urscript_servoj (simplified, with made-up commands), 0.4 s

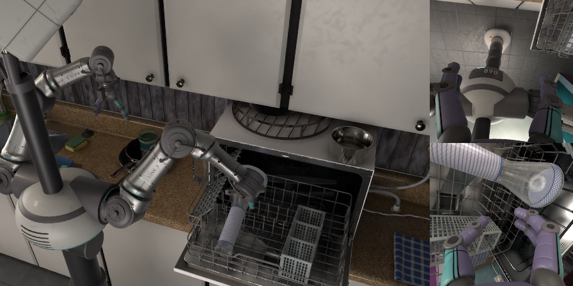R joints 150 22 -66 101 65 -59 -132, 264 -460 1297, 55 9 -83, 74 40 54, 28, tips 0 -20 96, 8 19 96, -8 20 97. L joints 155 -7 74 53 156 112 -26, 223 -41 1526, 0 0 -100, 0 -100 0, 83, tips 0 50 96, 8 -49 97, -8 -49 97. Torso joints 603. Camera -605 -664 2149, 76 28 -59, 34 -94 0
right: servoj([2.6257, 0.3799, -1.1440, 1.7663, 1.1344, -1.0233, -2.3082])
right: rq_move(168)
right: set_thumb([0.000, -0.020, 0.096])
right: set_index([0.008, 0.019, 0.096])
right: set_middle([-0.008, 0.020, 0.097])
left: servoj([2.7074, -0.1219, 1.2900, 0.9186, 2.7280, 1.9485, -0.4619])
left: rq_move(0)
left: set_thumb([0.000, 0.050, 0.096])
left: set_index([0.008, -0.049, 0.097])
left: set_middle([-0.008, -0.049, 0.097])
set_torso([0.603])

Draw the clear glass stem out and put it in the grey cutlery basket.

right: servoj([2.7080, 0.2564, -1.1018, 2.0052, 1.3542, -0.9675, -2.2088])
right: rq_move(167)
right: set_index([0.008, 0.020, 0.096])
left: servoj([2.7085, -0.1187, 1.2906, 0.9253, 2.7287, 1.9460, -0.4603])
